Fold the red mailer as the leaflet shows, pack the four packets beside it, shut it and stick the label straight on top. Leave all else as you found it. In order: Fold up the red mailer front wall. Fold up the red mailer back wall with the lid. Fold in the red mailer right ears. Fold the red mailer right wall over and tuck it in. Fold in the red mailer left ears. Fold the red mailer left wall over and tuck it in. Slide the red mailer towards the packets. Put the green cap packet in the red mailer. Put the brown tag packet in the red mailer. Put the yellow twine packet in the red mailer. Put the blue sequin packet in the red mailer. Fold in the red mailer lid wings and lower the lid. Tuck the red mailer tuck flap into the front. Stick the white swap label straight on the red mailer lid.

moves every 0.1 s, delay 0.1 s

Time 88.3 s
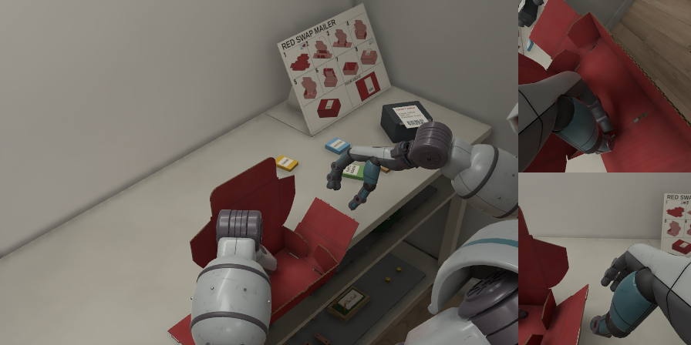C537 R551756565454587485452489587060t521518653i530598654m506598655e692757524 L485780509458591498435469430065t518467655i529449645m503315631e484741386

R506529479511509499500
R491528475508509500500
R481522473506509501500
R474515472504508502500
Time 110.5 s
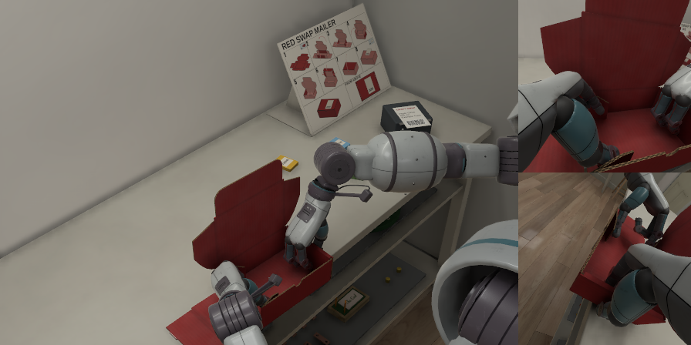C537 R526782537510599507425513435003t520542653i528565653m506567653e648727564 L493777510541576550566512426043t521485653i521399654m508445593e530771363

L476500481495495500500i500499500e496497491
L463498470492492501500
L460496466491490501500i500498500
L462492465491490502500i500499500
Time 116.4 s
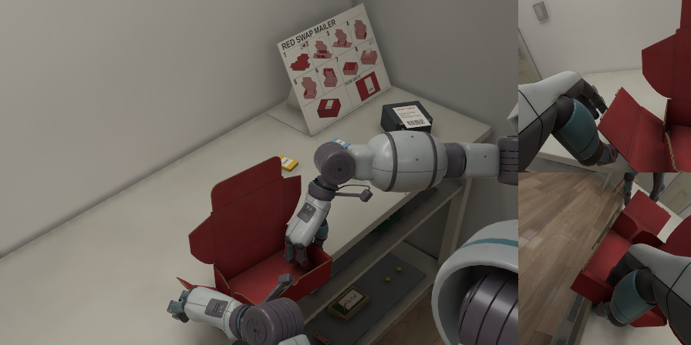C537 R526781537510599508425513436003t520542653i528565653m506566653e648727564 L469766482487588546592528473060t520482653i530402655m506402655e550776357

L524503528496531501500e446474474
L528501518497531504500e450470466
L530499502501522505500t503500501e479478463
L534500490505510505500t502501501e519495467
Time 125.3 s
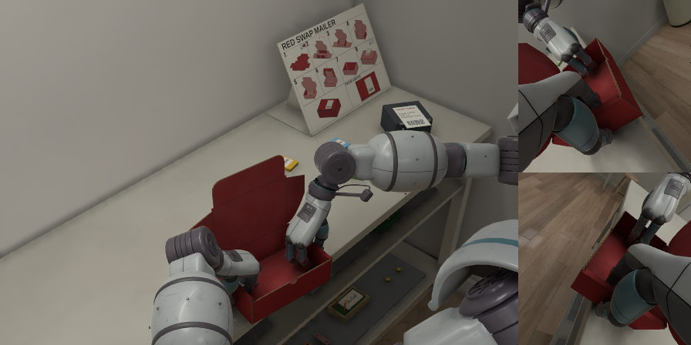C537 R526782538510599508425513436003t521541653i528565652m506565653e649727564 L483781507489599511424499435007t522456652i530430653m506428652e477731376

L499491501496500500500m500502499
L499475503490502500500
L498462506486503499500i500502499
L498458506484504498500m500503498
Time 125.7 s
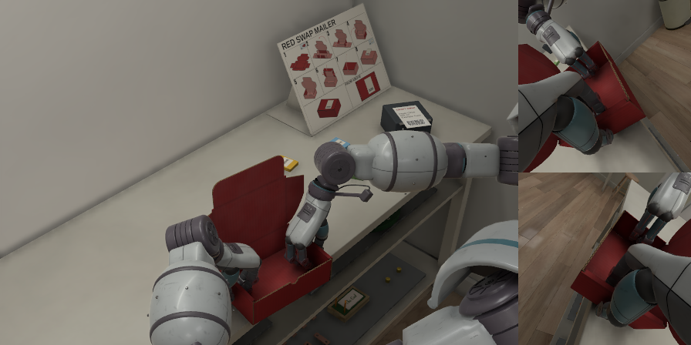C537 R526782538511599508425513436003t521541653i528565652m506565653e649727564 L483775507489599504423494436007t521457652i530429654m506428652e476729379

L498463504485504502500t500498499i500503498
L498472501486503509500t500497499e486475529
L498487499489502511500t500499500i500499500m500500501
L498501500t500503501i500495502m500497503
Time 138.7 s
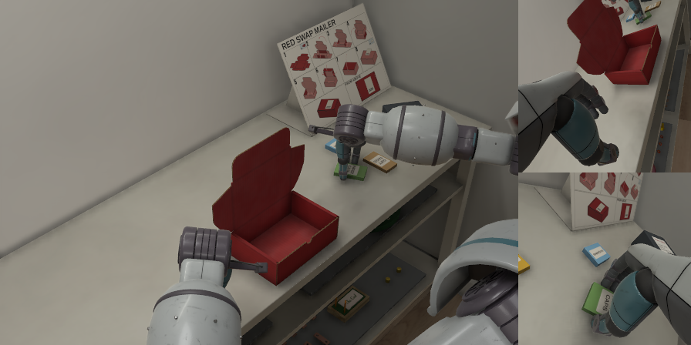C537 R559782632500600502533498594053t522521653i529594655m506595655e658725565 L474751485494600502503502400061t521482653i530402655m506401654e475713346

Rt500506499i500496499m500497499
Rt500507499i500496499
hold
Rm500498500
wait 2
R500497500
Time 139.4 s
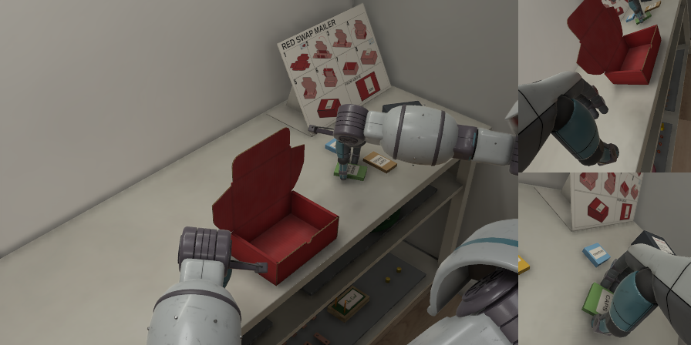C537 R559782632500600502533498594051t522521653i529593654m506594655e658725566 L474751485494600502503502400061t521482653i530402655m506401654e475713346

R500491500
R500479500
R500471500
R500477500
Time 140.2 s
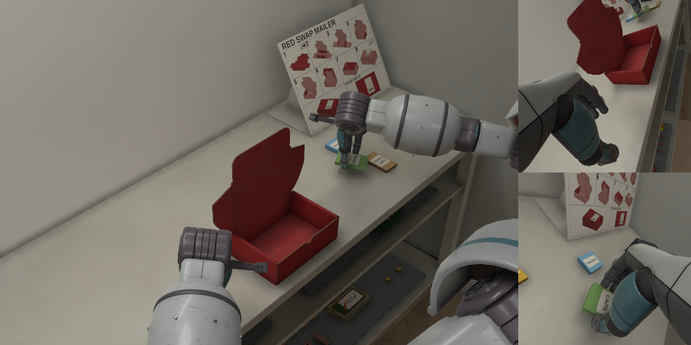C537 R559773632501600502533498594051t521521653i529593654m506594655e659722567 L474751485494600502503502400061t521482653i530402655m506401654e475714346

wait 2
R500499500
hold
R501499500
hold
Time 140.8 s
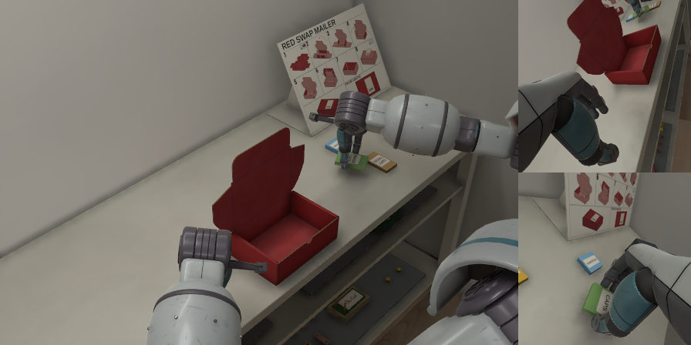C537 R559772632501600502533498594051t521521653i529593654m506594655e659722567 L474751485494600502503502400061t521482653i530402655m506401654e475713346

hold
hold
R501490483500490500500
R503479464500479499500e534487503
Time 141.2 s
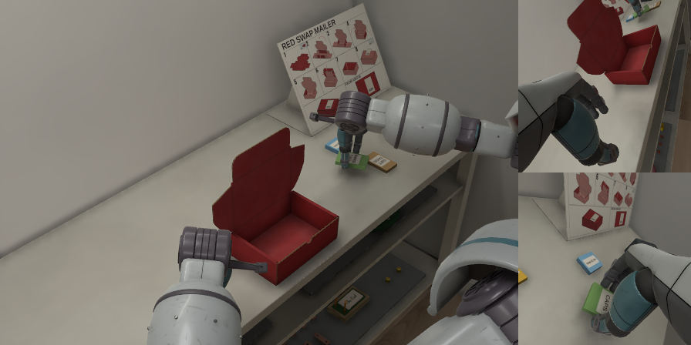C537 R559772632501600502532498595051t522521653i529593654m506594655e659722567 L474751485494600502503502400061t521482653i530402655m506401654e475713346

R506472445500468499500e550480503
R506473435499462500500e554477501
R501479431498460500500e548479499
R494483435498462500500e535482499
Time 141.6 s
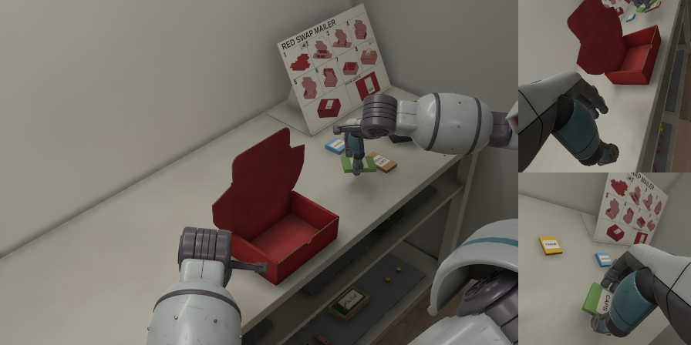C537 R560762610501600503487497599051t521521653i529593654m506594655e676716568 L474751485494600502502502400061t521482653i530402655m506401654e475713346

R485491437498463500500e521488499
R478495439498463500500e509494500
R472498439498463499500e499498502
R469499441498463500500
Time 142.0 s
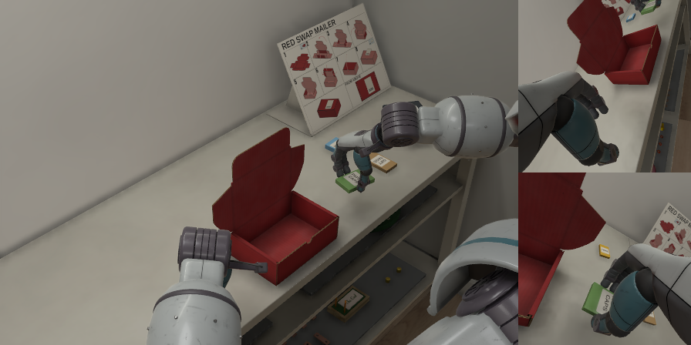C537 R554758585501600502440499580051t521521653i529593654m506594655e685711567 L474751485494600502503502400061t521482653i530402655m506401654e475713346

R463499445498463500500
R459499449498463500500
R451498454499463500500
R446498459499463500500e451505507
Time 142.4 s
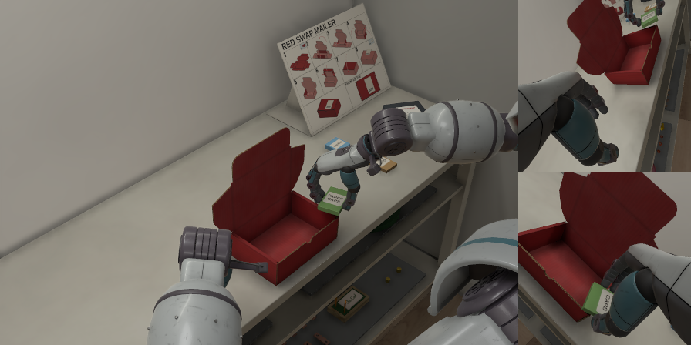C537 R539758563501600501409500540051t521521653i529593654m506594655e678713569 L474751485494600502503502400061t521482653i530402655m506401654e475714346

R443497463498463500500
R444498468498465500500
R459510483499477501500
R477524498
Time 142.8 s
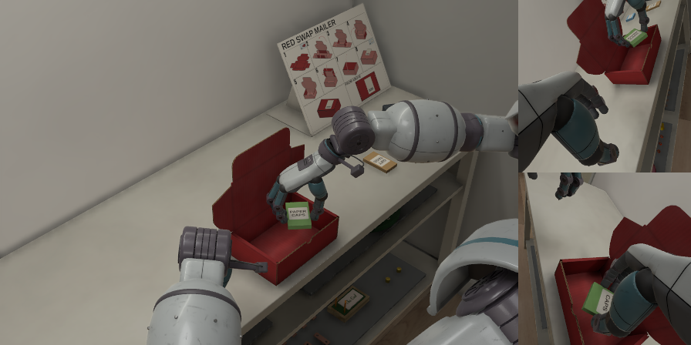C537 R517757549501600501400501492051t521521653i529593654m506594655e656715571 L474751485494600502503502400061t521482653i530402655m506401654e475713346

R492533506
R497535504
R499536501
R500535500500500500500e502511494
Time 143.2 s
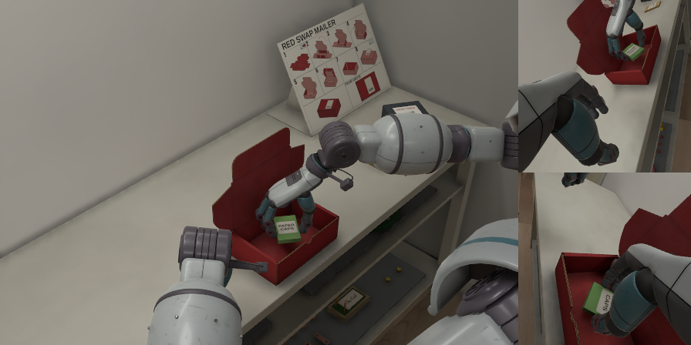C537 R513770551500600500401500489051t521521653i529593654m506594655e651720569 L474751485494600502503502400061t521482653i530402655m506401654e475713346

R500528500e502507496
R500520501
R500511500
hold
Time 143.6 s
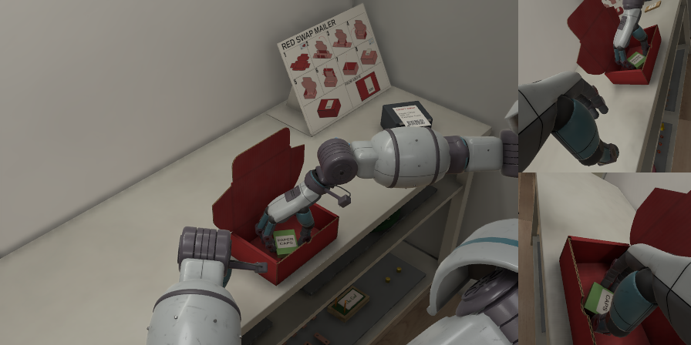C537 R513781551501600500401501489051t521521653i529593654m506594655e651723567 L474751485494600502503502400061t521482653i530402655m506401654e475713346

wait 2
Rt501503500i500498500m500499500
Rt499500500i500499500m500499500
Rt500499500i500501500m500501500
Ri500501500
Rt500499500i500502500m500502500
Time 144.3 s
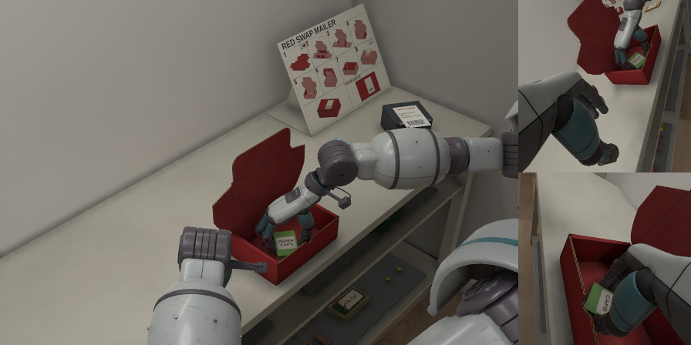C537 R513781551500600500401500489054t521520653i529594654m506594655e651724566 L474751485494600502503502400061t521482653i530402655m506401654e475713346

Rt500499500m500502500
Rt500495500i500505500m500505500
Rt500492500i500508500m500508500
Rt500490500i500511500m500510500
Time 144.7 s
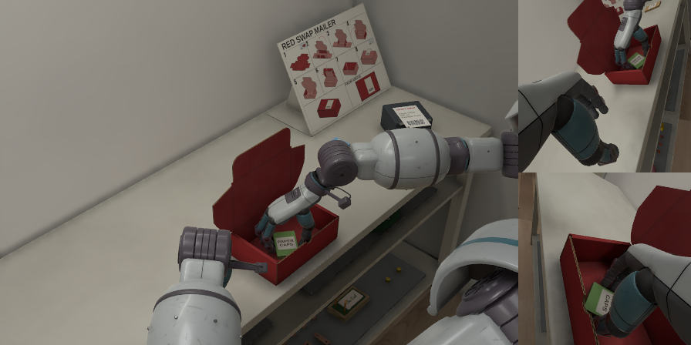C537 R513781551500600500401500489060t521517653i530597655m506598655e651724566 L474751485494600502503502400061t521482653i530402655m506401654e475713346

Rt500493500
hold
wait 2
R500499500
hold
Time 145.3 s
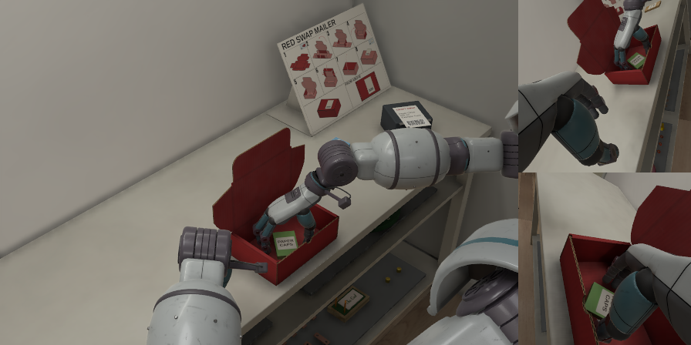C537 R513781551500600500401500489077t521509653i530607654m506607655e651724566 L474751485494600502503502400061t521482653i530402655m506401654e475713346

hold
R500498500
R500496500
R500484500
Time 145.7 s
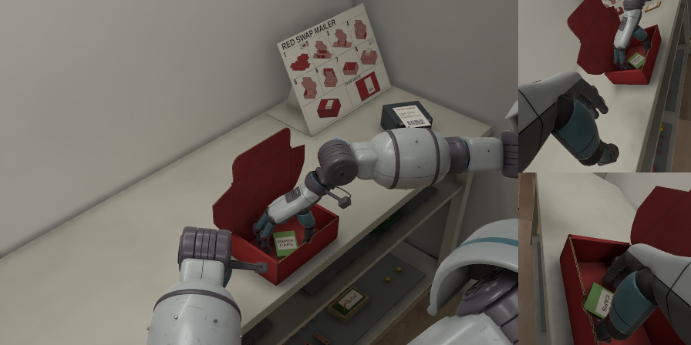C537 R513781551500600500401500489077t521509653i530607654m506607655e651724566 L474751485494600502503502400061t521482653i530402655m506401654e475713346

R500466500
R504452502500499500500
R512450505500498500500
R525456509500496500500
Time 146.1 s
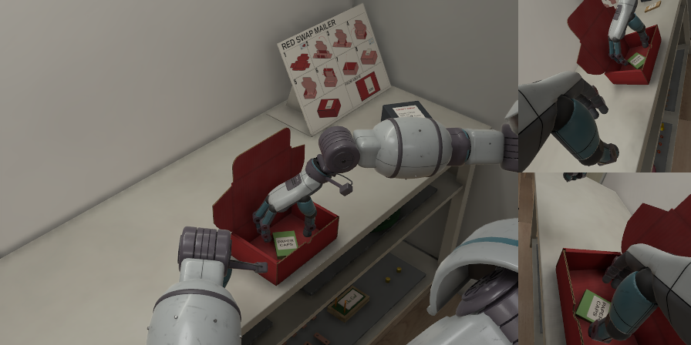C537 R513769551500600500401500489077t521509653i530607654m506607655e651720569 L474751485494600502503502400061t521482653i530402655m506401654e475713346

R539462514499494500500e536472511
R549469519499492499500e546470509
R554474523499491499500
R553481527499490499500
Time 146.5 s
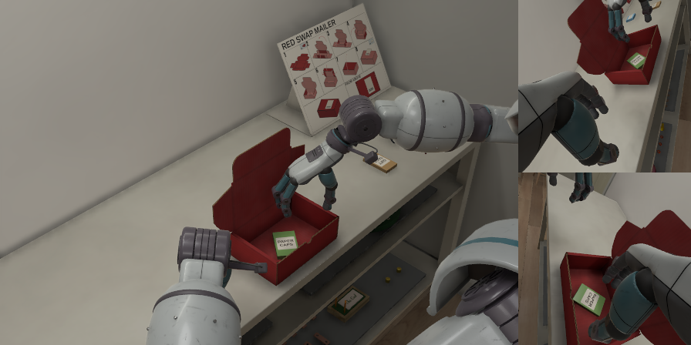C537 R527753556500600501402500481077t521509653i530607654m506607655e664709573 L474751485494600502503502400061t521482653i530402655m506401654e475713346

R550486532499490499500
R546491539500491499500
R543495545500491499500
R541499549499491499500
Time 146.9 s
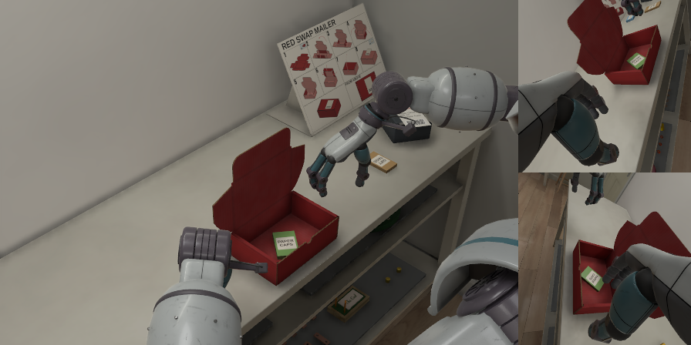C537 R548746568500600501405500468077t521509653i530607654m506607655e683700572 L474751485494600502503502400061t521482653i530402655m506401654e475713346

R539500551499491499500e522486497
R539500552500491499500e516487498
R539500552500490499500e511490499
R537502552500490499500e506495499
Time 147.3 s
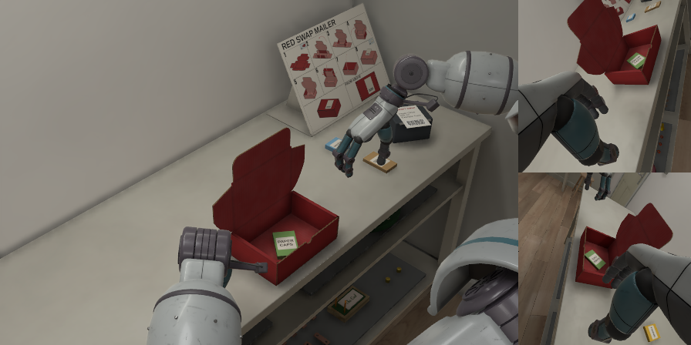C537 R564745588500600500410500457077t521509653i530607654m506607655e693694571 L474751485494600502503502400061t521482653i530402655m506401654e475713346

R533506552500491499500e499499501
R527511552500491499500e490503503
R521518553500491499500e480508505
R514523554500491499500e469511507
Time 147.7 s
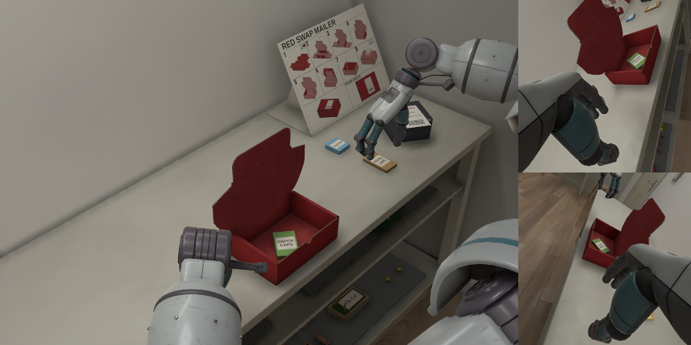C537 R578747609500600500417500445077t521509653i530607654m506607655e693693571 L474751485494600502503502400061t521482653i530402655m506401654e475714346

R509530554501491499500
R505533554501491498500
R503534553501491498500
R502526543501493498500
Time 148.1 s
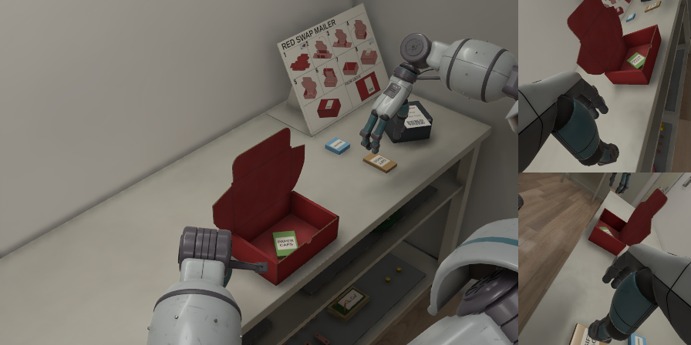C537 R583758630499600499424499435077t521509653i530607654m506607655e678699574 L474751485494600502503502400061t521482653i530402655m506401654e475713346

R501515523
hold
R500500499502500499500
hold
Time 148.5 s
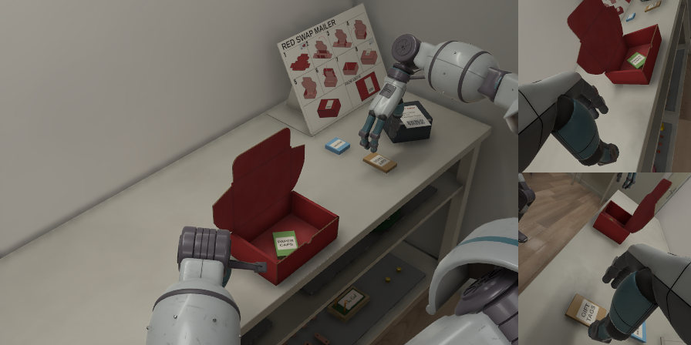C537 R584764642500600499429499430077t521509653i530607654m506607655e664700576 L474751486494600502503502400061t521482653i530402655m506401654e475713346

R499503500t500503500i500498500m500498500
R500515502500499500500t500506500i500495500m500495500
R501529502499499501500t500506500i500495500
R501537501t500505500i500495500m500495500
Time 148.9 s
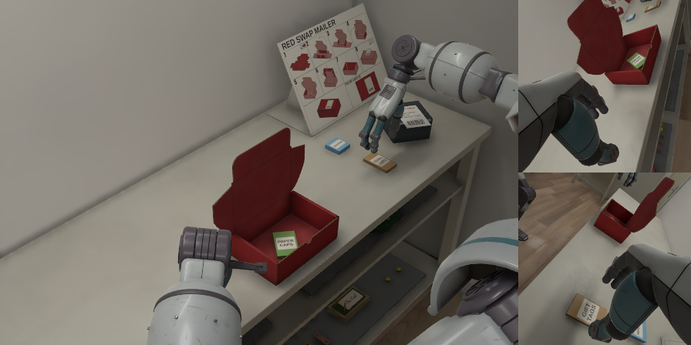C537 R584766642500600500429500429073t521511653i530605654m506605655e664701576 L474751485494600502503502400061t521482653i530402655m506401654e475713346

R501536501t500504500i500495500m500495500e488511498
R500528500500500500500t500503500i500495500m500495500e490507498
R501518500t500499500i500499500m500499500e493505499
R500509500t500504500i500497500m500498499e497503499
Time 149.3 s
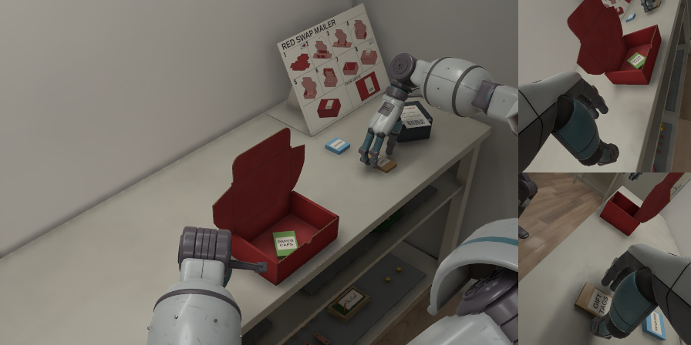C537 R584781642499600499429498429060t521517653i529598655m506598655e658706574 L474751485494600502503502400061t521482653i530402655m506401654e475713346

Rt500502500i500499500m500499500
Ri500498500m500498500
Rt500506500i500496500m500498500
Rt500502500i500501500m499500500
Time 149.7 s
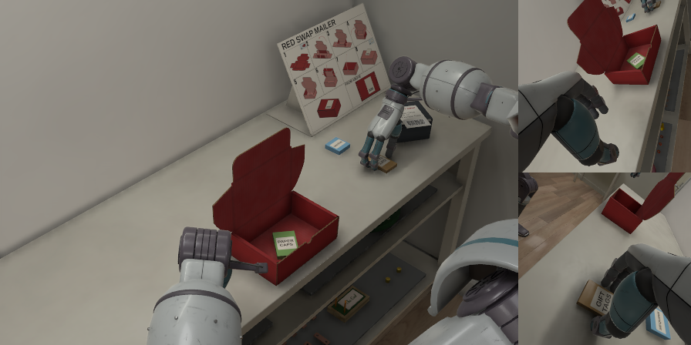C537 R584782642500600499429499429059t521517653i529597655m506597655e658706575 L474751485494600502503502400061t521482653i530402655m506401654e475713346

R500502500t500503500i500498500m500497500
R500500499t500505500i500495500m500495500
R499499499i500495500
R499499500t500505500i500495500m500495500
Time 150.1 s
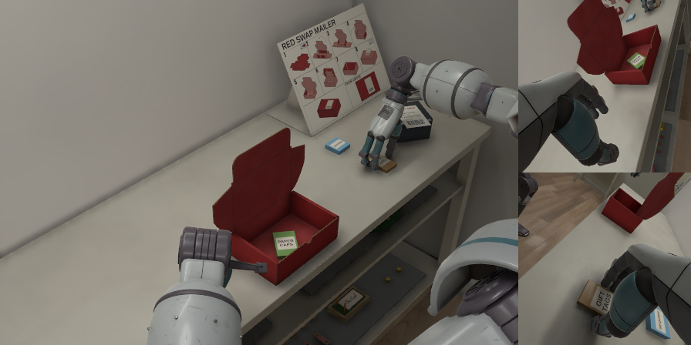C537 R584782642500600500429499429055t521519653i529594655m506594655e658706575 L474751485494600502503502400061t521482653i530402655m506401654e475713346

Rt500505500i500495500m500495500
Rt500499500i501500500m500495500
Rt500503499i500499499m500500499
Rt500507499i500498499m500500499
